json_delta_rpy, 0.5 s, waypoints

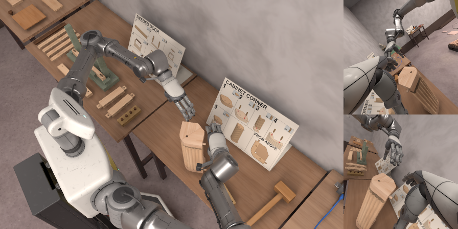R 495 -135 356, 3 31 -95, 54 79 28, 104, tips 7 -23 127, 25 126 127, 6 126 127, -11 127 123. L 480 70 385, -2 -25 -97, -6 97 -25, 104, tips 7 23 127, 25 -131 122, 7 -126 127, -11 -126 123. Camera 145 -606 1572, 21 48 -85, 83 -55 -10

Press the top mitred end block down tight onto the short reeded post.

{"right": {"position": {"x": -34.9, "y": 3.0, "z": 16.9}, "rotation": {"roll": -6.3, "pitch": -5.6, "yaw": 9.3}, "middle": {"middle_x": 0.0, "middle_y": -0.2, "middle_z": -0.3}}, "left": {"position": {"x": 0.1, "y": 3.5, "z": -12.8}, "rotation": {"roll": 0.6, "pitch": -1.4, "yaw": -1.1}, "thumb": {"thumb_x": 0.1, "thumb_y": -0.6, "thumb_z": 0.2}, "index": {"index_x": -0.1, "index_y": 5.8, "index_z": 3.8}, "middle": {"middle_x": 0.0, "middle_y": 0.5, "middle_z": 0.7}, "ring": {"ring_x": 0.0, "ring_y": 0.2, "ring_z": 0.1}}}
